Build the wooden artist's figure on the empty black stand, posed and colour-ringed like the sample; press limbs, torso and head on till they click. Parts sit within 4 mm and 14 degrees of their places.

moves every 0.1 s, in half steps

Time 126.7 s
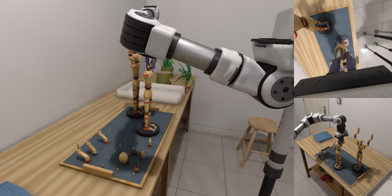C520 R503534466501600500595499470018e493496377

R500512500
R500514500
R500518500
R500522500
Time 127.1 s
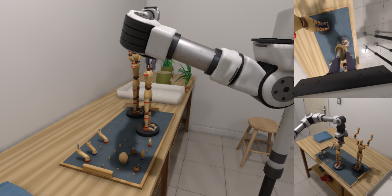C520 R503535466501600501595499470019e493496377

R498524499
R498502501500500500500
R498502501498500499500
hold
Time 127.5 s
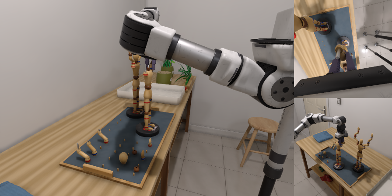C520 R502536466501600501595499470018e493496377

hold
hold
hold
R499502498500500500511
hold
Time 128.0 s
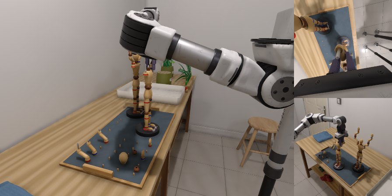C520 R503536466501600500595499470018e493496377

R499502498498498499500
hold
R500498500500500500500
R500488500
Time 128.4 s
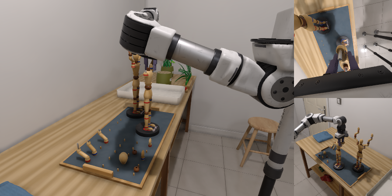C520 R502536466502600499596498471029e493496377

R500470500
R500448500
R500430500
R500426500
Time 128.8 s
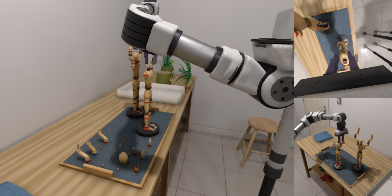C520 R502529465501600500595499470029e495492378

R498438501
R492462494500504500500
R480488483500510500500
R462514463500518500500
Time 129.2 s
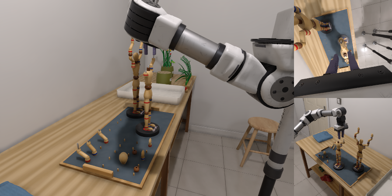C520 R502518465501600500595499468029e496488378

R446536443500526500500
R433552430500534500500
R427562423500540500503e482536418
R427568423500544500500e490526417
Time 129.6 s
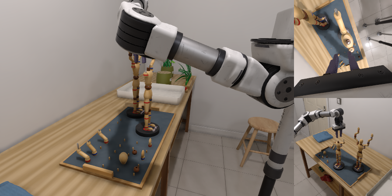C520 R490526453501600500587499451029e492495364

R429572423502546501500e492534417
R432574426502548501500e494540425
R435574428502548499500e501528427
R439576428500550500500e505524434
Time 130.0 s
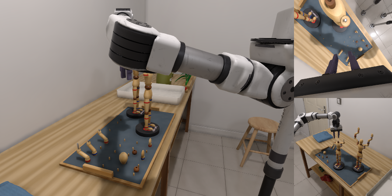C520 R474542436501600500564499423032e491502348

R439576428501550502500
R442580430501550502500
R442582432500550500500
R447584432500552500500
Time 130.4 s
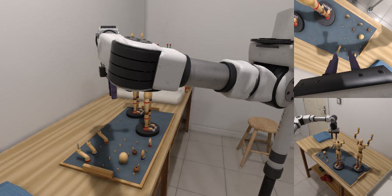C520 R462558421501600500533499406032e492511336

R447584432502552501500
R449586432502550501500
R447588434501550502500
R448588436501548502500
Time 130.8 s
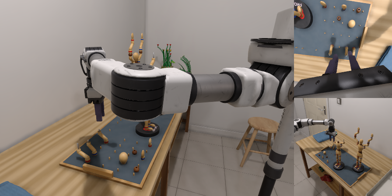C520 R453573409501600500503500400032e494521327

R448584438501544502500
R455572447501538502500
R467552460501530502500
R479528477501518502500
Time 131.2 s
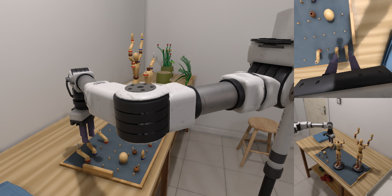C520 R443590397500600500472500404032e496528323

R491512490
hold
hold
hold
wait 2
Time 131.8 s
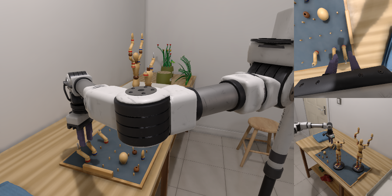C520 R441592395500600500469500405032e496529323

R498506499500502500500
R493514498
R494524500
R496532501
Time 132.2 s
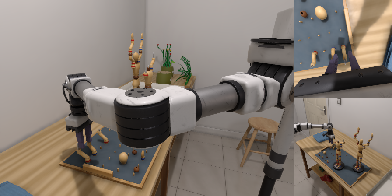C520 R440594395500600500468500405032e496530323

R500552500
R502570499
R502572499
R501560502
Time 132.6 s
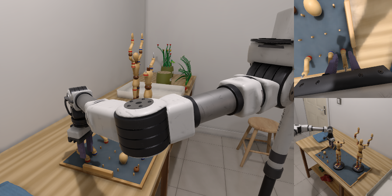C520 R441607395500600500468500405032e496536324

R498540501
R500524500
R500510500
hold
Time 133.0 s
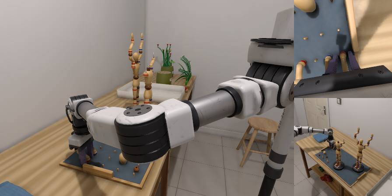C520 R440613395500600500468500405032e497539325

R500500500
R500500500500500500468
hold
hold
hold
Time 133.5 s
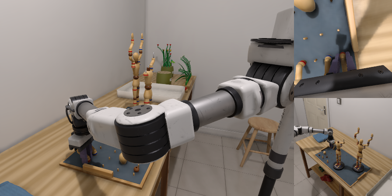C520 R440613395500600500468500405019e497539325

hold
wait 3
R500482500
R501460502
R503428503500492500500e500470492
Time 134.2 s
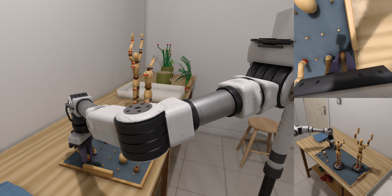C520 R440609395500600500468500405018e496537325

R511406507500484500500e500464492
R523394520499472498500e497452497
R538394537499464498500e495450504
R553402551498456499500
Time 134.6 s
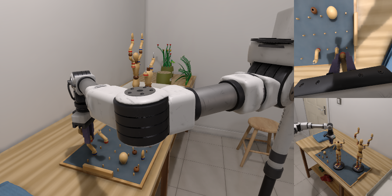C520 R445589399500600500485500401018e496528324

R560410555498452501500
R563418557500450500500
R560418555500448500500
R557414552499446498500
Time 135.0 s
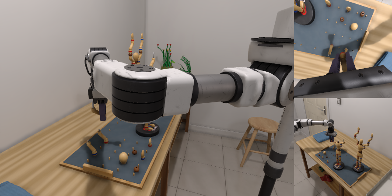C520 R456574409499600500514500401018e494519328

R556412548499444498500
R553410545499444498500
R550410543500444500500
R551410545500444500500
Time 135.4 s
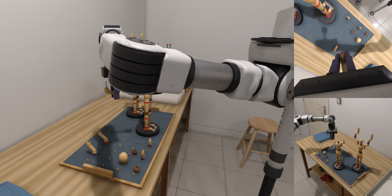C520 R467556419499600499551500414018e493508334

R554412549498446501500
R560418555498448499500
R566424562499450498500
R572434566500452500500
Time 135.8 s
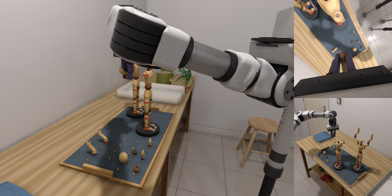C520 R480537432499600499581500442018e494496344

R573444570500454500500
R567462566500462500500
R554478555499472498500
R533502534499482498500
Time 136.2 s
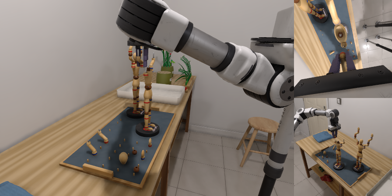C520 R494528445499600499594500465018e495487356

R515518516500490500500
R506520505
hold
hold
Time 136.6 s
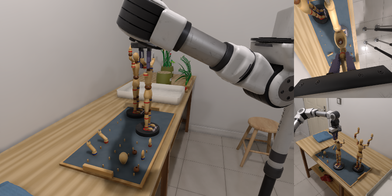C520 R496531447500600499595500469018e495487358

hold
R500502500
R502504501499498504500
R504508501
R504510501
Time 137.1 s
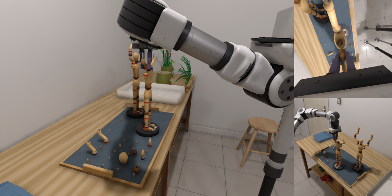C520 R496532447497600498595502470018e495487358

R500512500
R500512500
R500512500
R500512500
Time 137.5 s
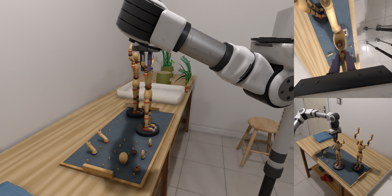C520 R496534447498600498595502470018e495488358

R500512500
R500512500
R500516500
R500520500
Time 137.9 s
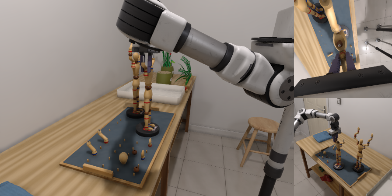C520 R497535447497600499595502470019e495488358

R498524501
R498524501
R498502501
hold
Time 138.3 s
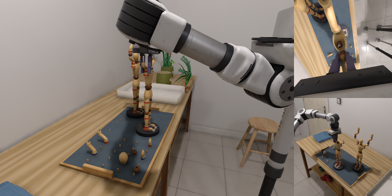C520 R497536447498600498595502470018e494489358

hold
hold
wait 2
R498502501500500500511
hold
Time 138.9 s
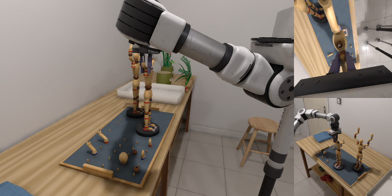C520 R496536447498600498595502470018e495488358

hold
hold
hold
hold
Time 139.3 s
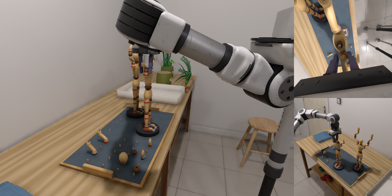C520 R496536447498600498595502470029e494489358

R500496500
R500484500
R500464500
R500434500
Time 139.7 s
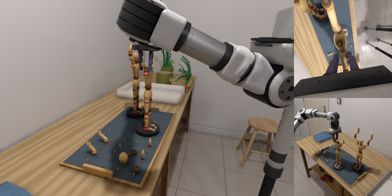C520 R496531447498600498595502470029e495487358

R499412498
R496408493500498500500
R494422479
R485448448500496500500
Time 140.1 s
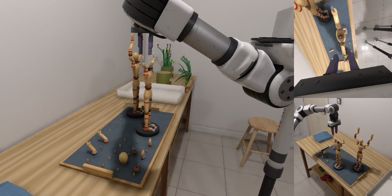C520 R496514444498600499596502471029e498480358

R475476416500494500510
R467516397500492500500
R463552396500492500518
R464584406500492500500
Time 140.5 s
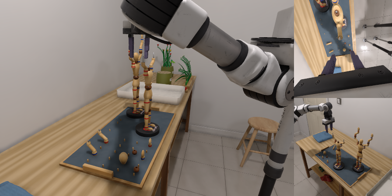C520 R490517427498600499597502475046e500483340

R466602420501492498500
R469614432501492498500
R472618440501490498500
R474620447500490500500
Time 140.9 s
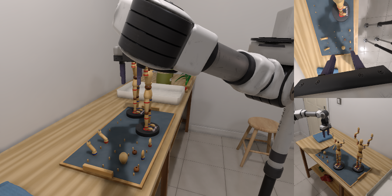C520 R482542411499600500598501482047e501496324

R478622452500492500500
R479626456500492500500
R481626458502492499500
R484626459502492499500
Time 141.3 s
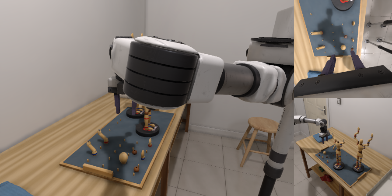C520 R479565402499600499599501487047e502509315

R487626462502492499500
R491626469500492500500
R493618475500494500500
R496594487500496500500
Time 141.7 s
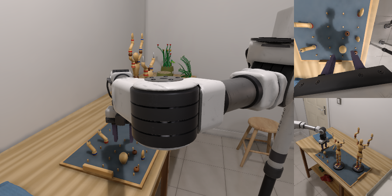C520 R476593395500600500600500492047e504521310

R498566494
R499534498
hold
hold
hold
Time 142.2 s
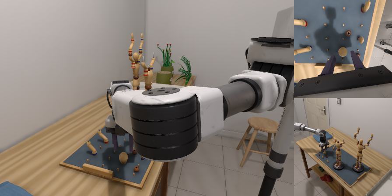C520 R476599394500600500600500493047e504525310

hold
R499506498
R498514494
R498522492
R499528496502500499500
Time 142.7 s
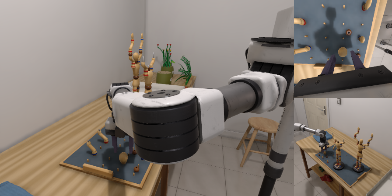C520 R476602393500600500600500493047e505526309

R500538500
R500544500
R500536500e499524504
R500522500e501518502
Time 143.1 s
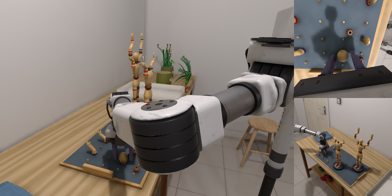C520 R476609393500600500600500493047e505531309

R500510500
hold
hold
R500500500500498500460
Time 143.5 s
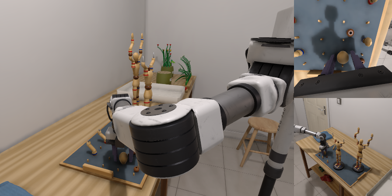C520 R476611393500600500600500493047e505532310

R500500500500498500460
R500500500500500500460
R500500500500500500462
hold
hold
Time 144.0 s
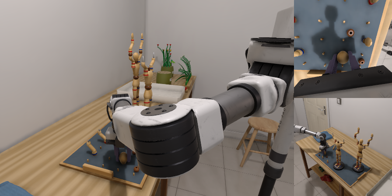C520 R476611393500600500600500494032e505532310

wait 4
R500482500
R500462500
R498428509
R496404522
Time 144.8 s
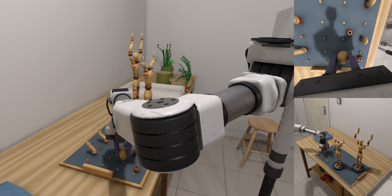C520 R475603394500600500600500494032e505528309

R493390546
R489388568
R485390584
R484390588
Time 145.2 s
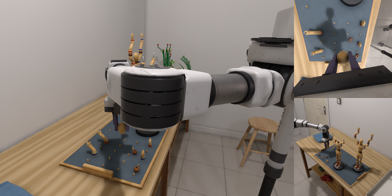C520 R474581406500600501600500494032e499517319

R484390588
R486390586e472454583
R489388583
R494386579
